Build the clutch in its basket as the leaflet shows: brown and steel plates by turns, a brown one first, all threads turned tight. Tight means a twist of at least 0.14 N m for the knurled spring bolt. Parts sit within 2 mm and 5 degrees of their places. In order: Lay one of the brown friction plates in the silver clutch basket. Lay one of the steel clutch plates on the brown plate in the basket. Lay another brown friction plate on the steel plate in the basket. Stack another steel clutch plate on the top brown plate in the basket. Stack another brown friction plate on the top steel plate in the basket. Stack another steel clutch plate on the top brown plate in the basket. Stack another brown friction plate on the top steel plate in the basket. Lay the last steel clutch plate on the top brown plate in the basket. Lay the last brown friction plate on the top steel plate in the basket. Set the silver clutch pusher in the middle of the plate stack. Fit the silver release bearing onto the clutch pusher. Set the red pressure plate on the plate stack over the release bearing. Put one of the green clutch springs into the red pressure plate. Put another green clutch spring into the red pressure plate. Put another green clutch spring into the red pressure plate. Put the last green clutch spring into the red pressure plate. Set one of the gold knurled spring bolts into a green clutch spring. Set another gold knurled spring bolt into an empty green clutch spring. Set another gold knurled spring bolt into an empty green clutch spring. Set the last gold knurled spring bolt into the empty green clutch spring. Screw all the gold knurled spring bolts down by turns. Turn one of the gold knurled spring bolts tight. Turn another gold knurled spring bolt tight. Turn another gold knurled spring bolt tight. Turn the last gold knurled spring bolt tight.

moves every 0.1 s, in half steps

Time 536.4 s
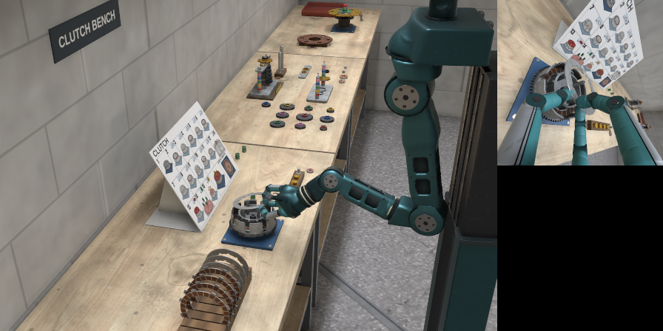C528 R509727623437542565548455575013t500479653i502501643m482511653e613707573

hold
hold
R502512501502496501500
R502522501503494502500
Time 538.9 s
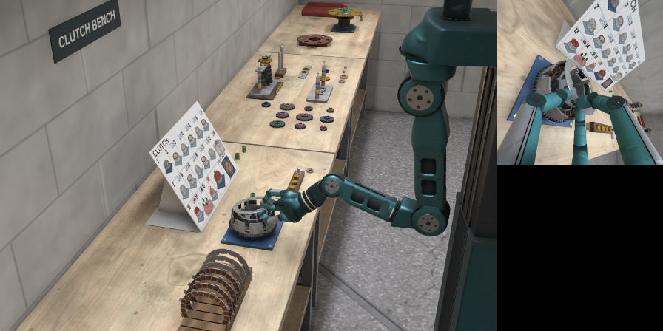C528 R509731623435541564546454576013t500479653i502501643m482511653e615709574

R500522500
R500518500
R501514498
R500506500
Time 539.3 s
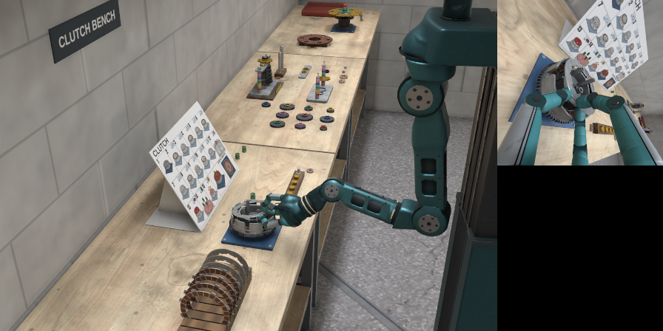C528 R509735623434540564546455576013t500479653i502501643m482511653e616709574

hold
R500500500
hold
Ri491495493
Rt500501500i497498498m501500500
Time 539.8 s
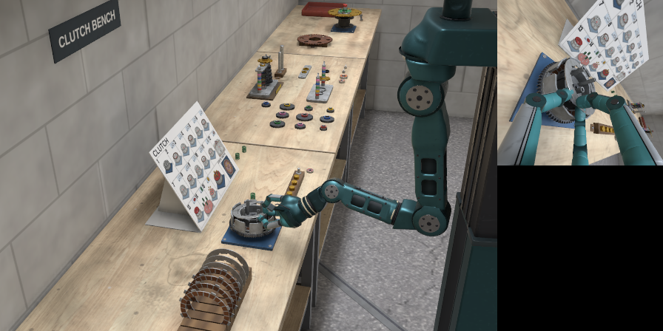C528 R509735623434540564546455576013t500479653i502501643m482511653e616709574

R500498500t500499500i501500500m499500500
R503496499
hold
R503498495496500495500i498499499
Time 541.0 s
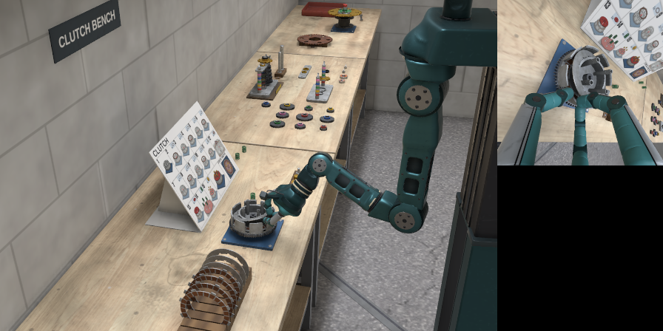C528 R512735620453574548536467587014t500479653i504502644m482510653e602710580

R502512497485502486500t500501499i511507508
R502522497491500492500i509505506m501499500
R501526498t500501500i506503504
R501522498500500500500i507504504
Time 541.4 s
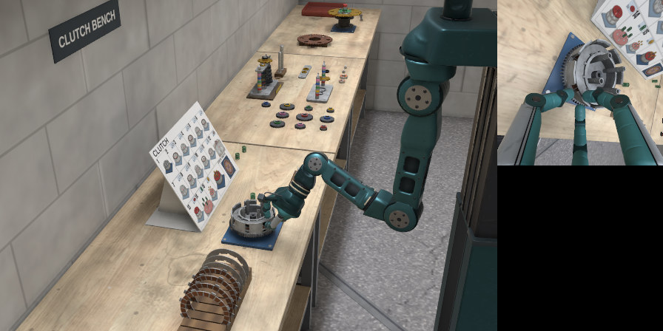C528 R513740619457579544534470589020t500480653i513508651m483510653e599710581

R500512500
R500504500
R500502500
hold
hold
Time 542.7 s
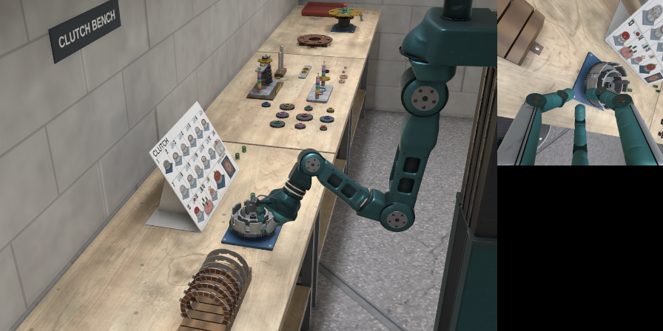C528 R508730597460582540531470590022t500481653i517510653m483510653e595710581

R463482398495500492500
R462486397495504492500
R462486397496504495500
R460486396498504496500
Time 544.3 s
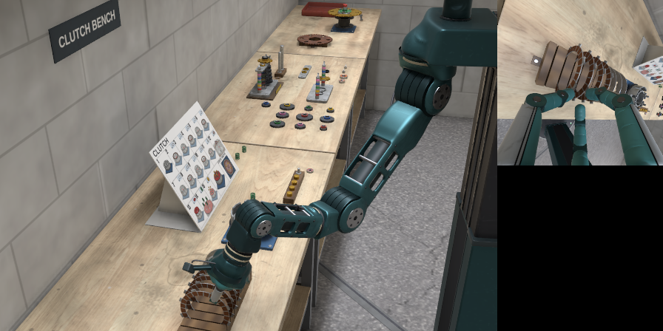C528 R479721521478584549540462583022t500481653i517510653m483510653e552684545

R493504496
hold
hold
hold
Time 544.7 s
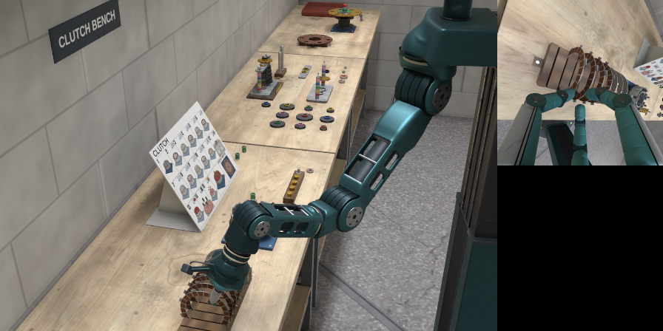C528 R479721521477584549540462584022t500481653i517510653m483510653e551684544

hold
hold
R490516505
R481530507
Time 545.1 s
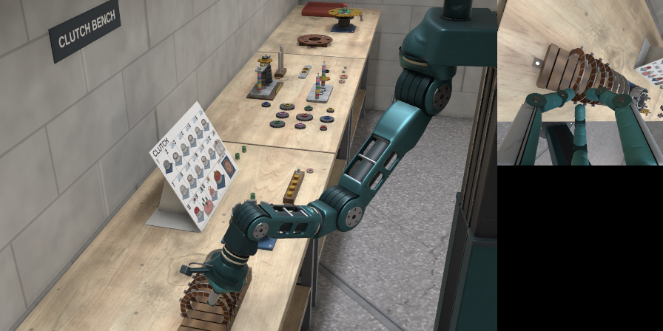C528 R477723522477584549540462583022t500481653i517510653m483510653e551684545

R480534509
R483526504
R488518500
R493512496
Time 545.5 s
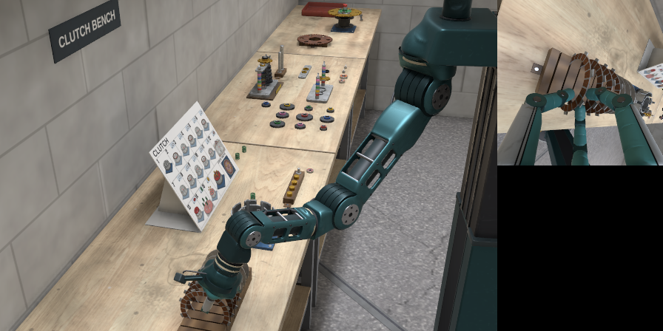C528 R474728522478584549540462583022t500481653i517510653m483510653e549682545

hold
hold
hold
Rt500517495
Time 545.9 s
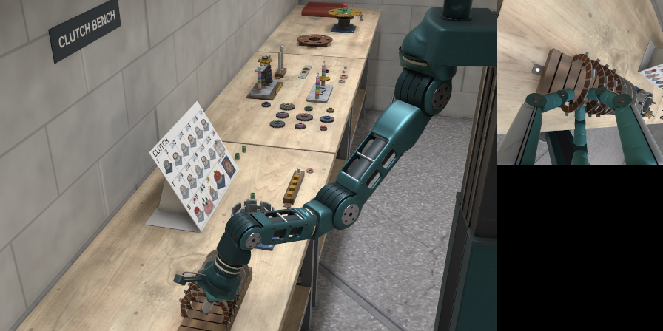C528 R474729522477584549540462584022t500481653i517510653m483510653e549682545

Rt500521491
Rt500521490
Rt500520488
Rt500519487i499499499
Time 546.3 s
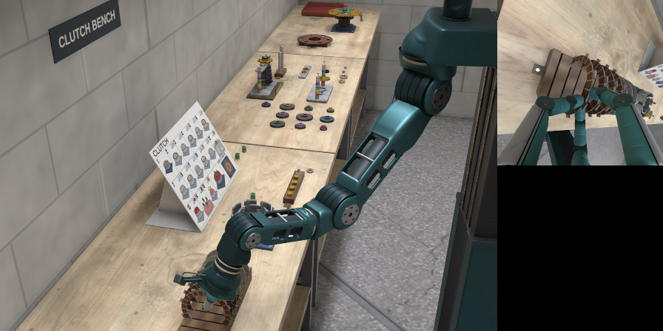C528 R474729522477584549540462584014t500498647i518511653m482511653e549682545

Rt500519487i497499499m503499499
Ri496498498m504498498
Rt500517488i495498498m505498498
Ri494498498m505498498
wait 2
R498490499
R499478497
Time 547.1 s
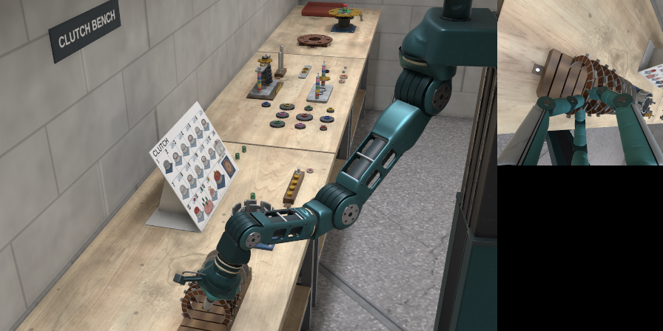C528 R474728522477584549540462584013t500498647i519511653m481511653e549682545

R499458497
R500440500497500501500
R494418506489500502500
R490406515481502504500
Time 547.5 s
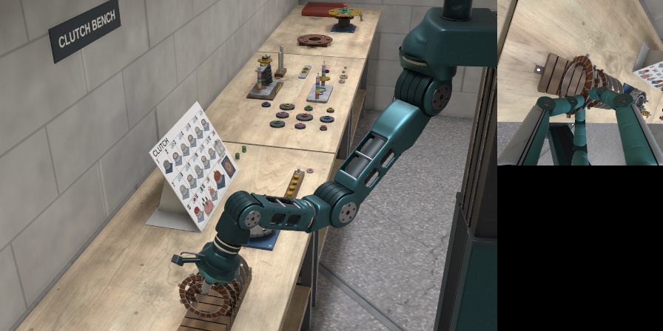C528 R473714522476586544541467585013t500498647i519511653m481511653e547681545

R489410528472500506500
R489426543469500508500
R493444559465498511500
R497454572465498511500
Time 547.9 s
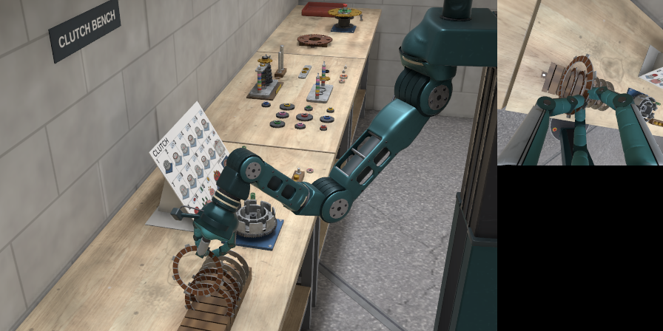C528 R471700531470593523541491591013t500498647i519511653m481511653e545683553

R506464587464496512500
R513474599465496513500
R521488608468496513500
R529498611472498510500
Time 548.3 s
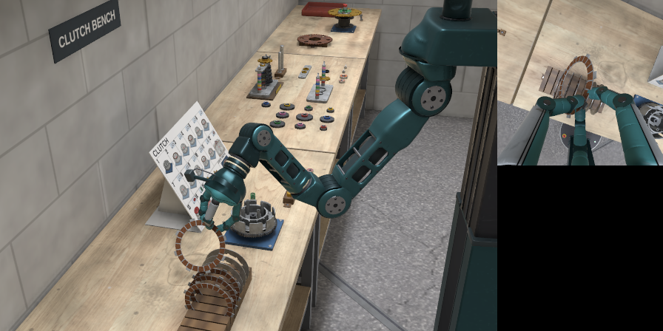C528 R474696551461592500538516591013t500498647i519511653m481511653e548691571

R535510608473500509500
R538516603474502507500
R541524602473504504500
R542530601475506503500
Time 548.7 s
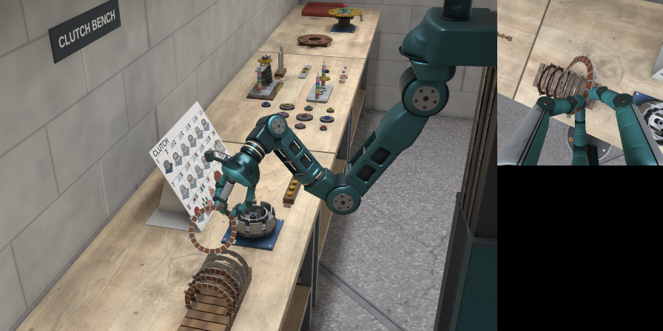C528 R482699572457589483539535585013t500498647i519511653m481511653e559699586

R543534599473510502500
R542536598473512502500
R542540598473514502500
R542542598473514502500
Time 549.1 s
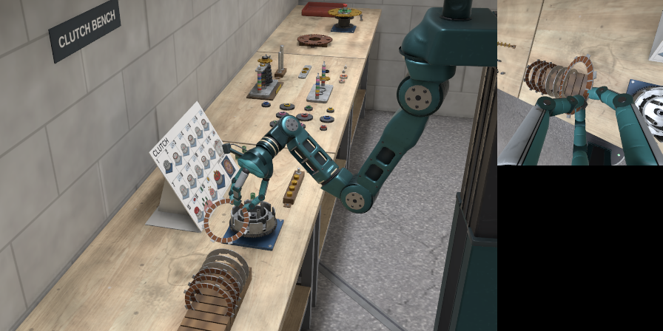C528 R490707592453583470545552573013t500498647i519511653m481511653e572704595

R540544597473516504500
R538546596473518504500
R538546596475520505500
R540544597475520505500
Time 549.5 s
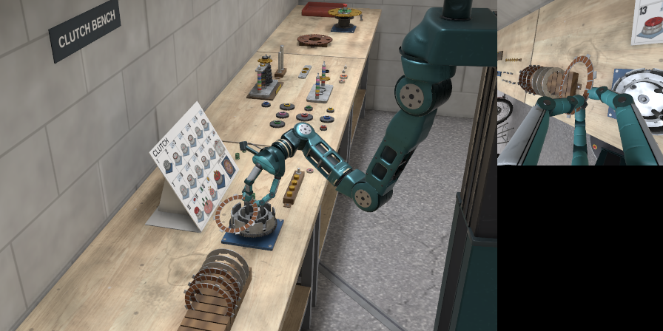C528 R497714609447576462550564558013t500498647i519511653m481511653e581705599

R543544596477520507500
R544544595478520508500
R544540590481522511500
R543536585484522511500
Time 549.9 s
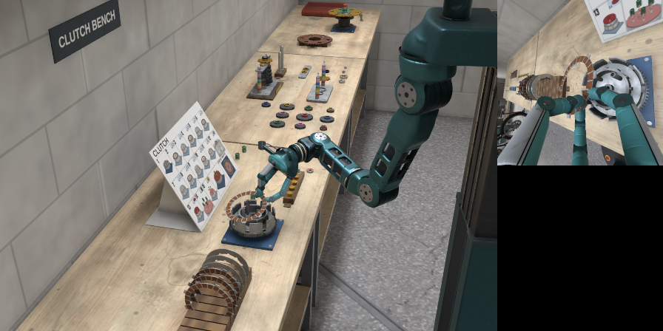C528 R507724630435564459552577537013t500498647i519511653m481511653e587705603

R538528567487518509500
R529518547491512506500
R515510524497506505500
hold
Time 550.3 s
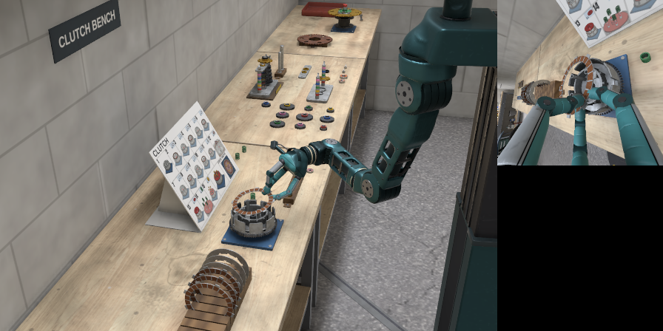C528 R512727639429558461551581528013t500498647i519511653m481511653e589705607

hold
hold
hold
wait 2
R501512498499506502500
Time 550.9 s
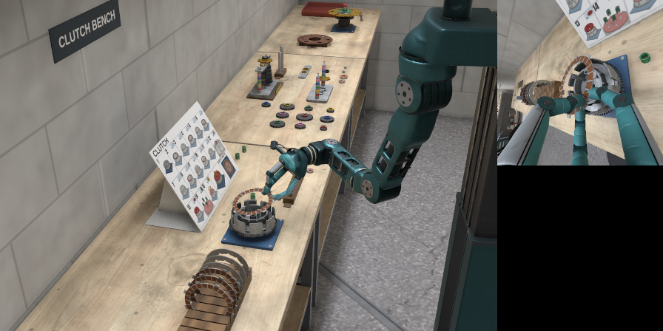C528 R511727639429559461551581529013t500498647i519511653m481511653e589705607

R503524499499510502500
R504532498
R502532501501502503500
R500526500
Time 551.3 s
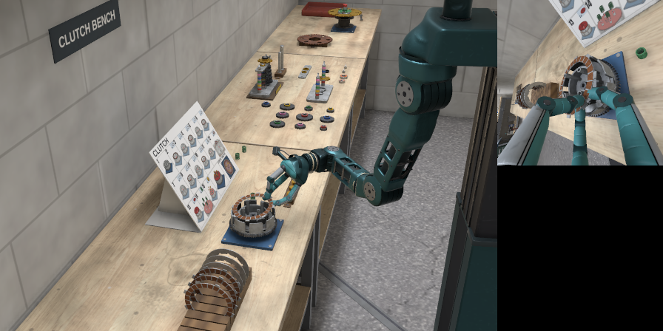C528 R512733639427557464551582526013t500498647i519511653m481511653e590706605

R500518500
R500508500
hold
hold
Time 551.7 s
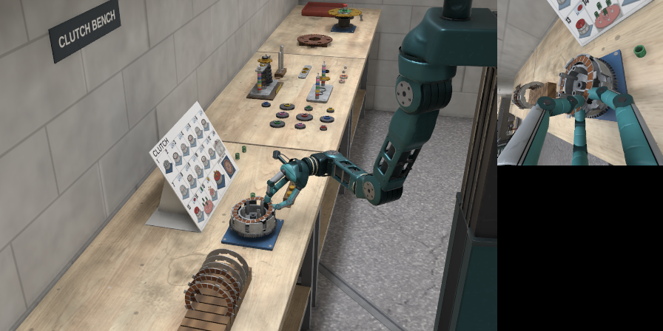C528 R512735639426557464551582526013t500498647i519511653m481511653e590705605

Rt500513491i496498498m503498498
R500498500t500505497i499499499m501499499
Rt500499500i501500500m499500500
R502498501501500498500t500499500i501501500m499501500
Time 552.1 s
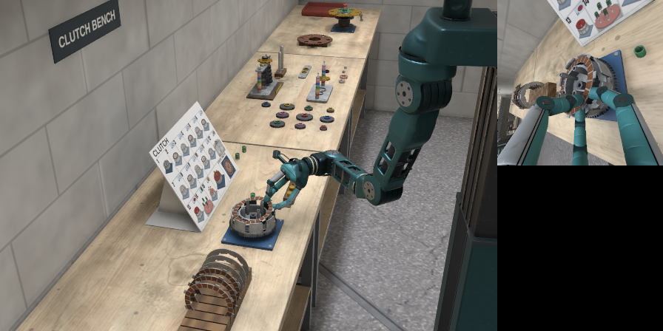C528 R512735639426557464551582526016t500496648i519511653m481511653e590705605

R505498503504500491500t500499499i502501500m498501500
R508498505508498484500t500499499i502501500m498501500
R513498506511496476500i502501500m498501500
R516500508514494471500
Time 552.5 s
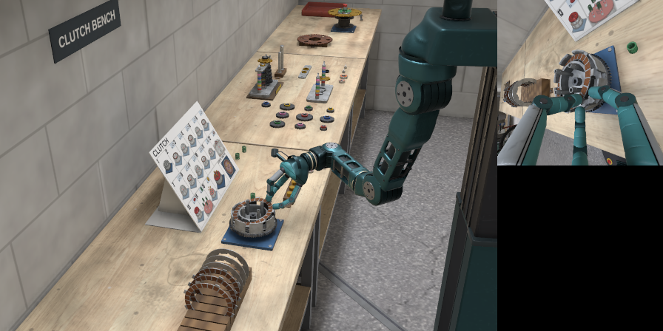C528 R514735640435568466560573532020t500495647i521512653m478512653e590705605

R513504509514496471500t500493502i499499500m501499500
R512512508511496476500t500492503i498499500
R505522503507498485500t500491503i496498499m503498499
R502528501t500493502m504498499
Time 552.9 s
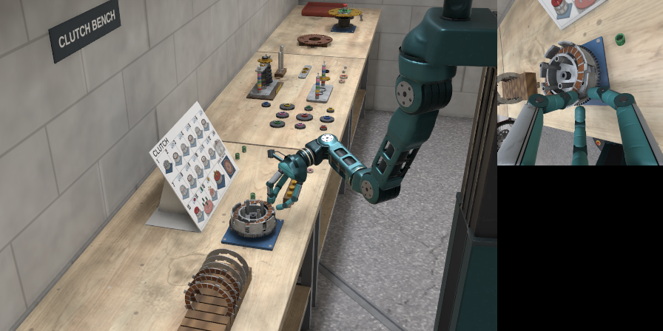C528 R516737642446579470569562538023t500487650i519511653m480512653e589705606

R503524499t500495502
R503512502
R502504501t500498501i499499500
hold
hold
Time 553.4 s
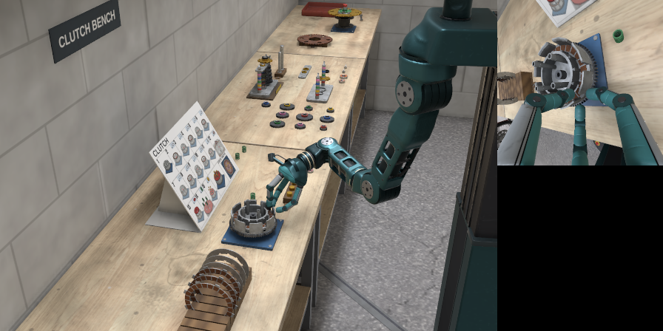C528 R517741642446579470569561538023t500481652i517510653m483510652e589705606

hold
hold
R504478500
R506458494499502502500
R499454461500504507500
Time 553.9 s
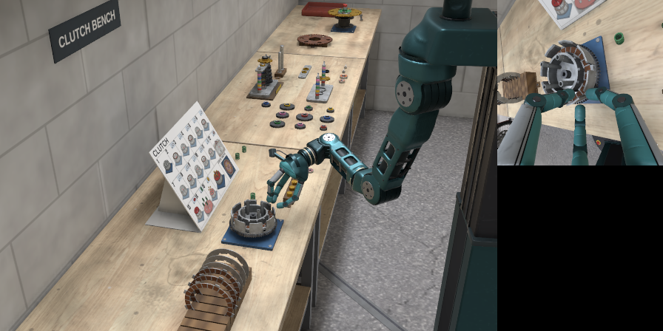C528 R517736641445578471569562537023t500481652i517510653m483510652e589705606

R489466424501506513500
R479478399501508517500
R474488393499506516500
R469494392499504516500
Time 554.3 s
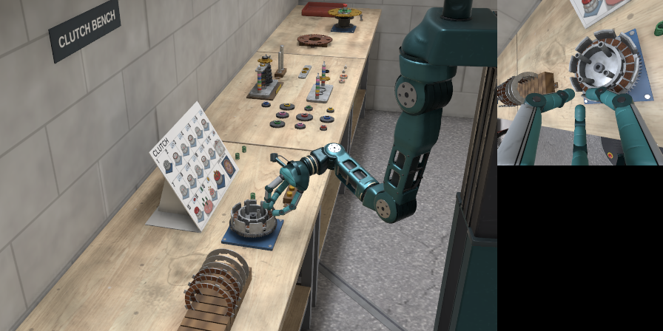C528 R513731621436573474564569535023t500481652i517510653m483510652e596709589

R468498394499504516500
R467498396499502516500
R467498396500502514500
R465496395500502514500
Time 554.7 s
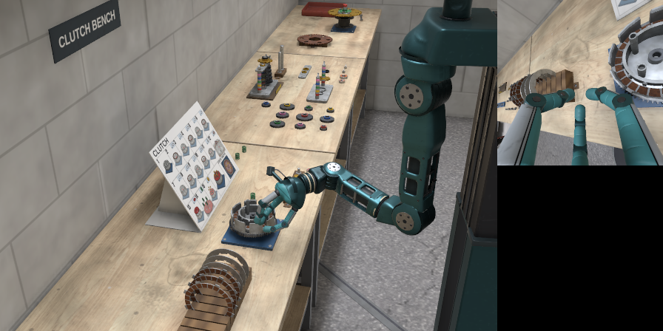C528 R506731599429566475558575533023t500481652i517510653m483510652e605710577

R467496393500500514500
R468496394502500516500
R470496395502502516500
R478498398503504514500
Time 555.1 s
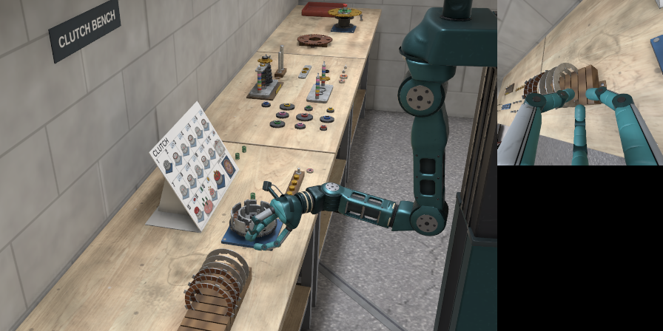C528 R499729578422559477550580534023t500481652i517510653m483510652e614709575

R484500402502506511500
R494502420502506508500
R500504445502504504500
R501504472
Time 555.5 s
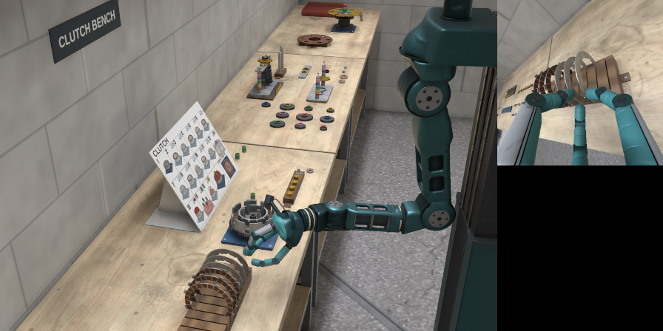C528 R498730563419556481548581534023t500481652i517510653m483510652e619708580

hold
R500500500
hold
hold
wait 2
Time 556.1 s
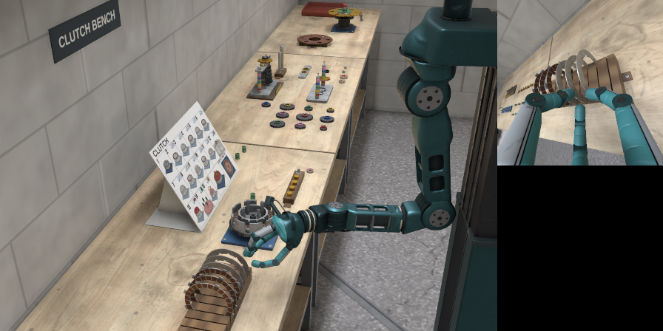C528 R498730563419556481548581534023t500481652i517510653m483510652e619708580

R486510503
R474518507
R470522509
R477518509
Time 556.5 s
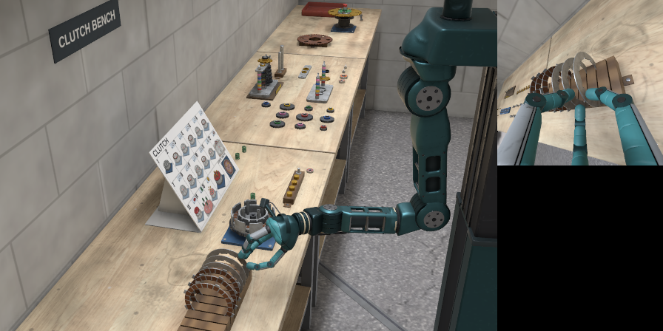C528 R495732564419556481548581534023t500481652i517510653m483510652e615709580

R486512510
R495506508
R498502506
hold
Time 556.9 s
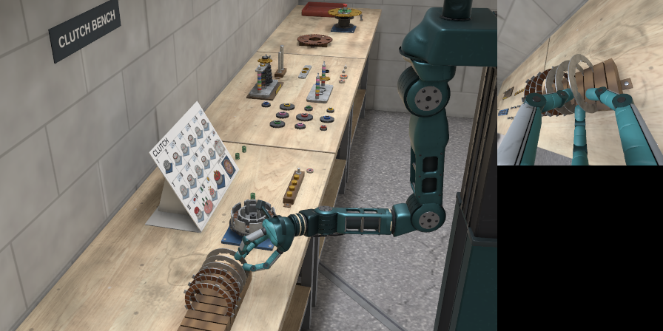C528 R493735565419556481548581534023t500481652i517510653m483510652e613709579

hold
Ri493496500
Ri485491492
Ri485491492
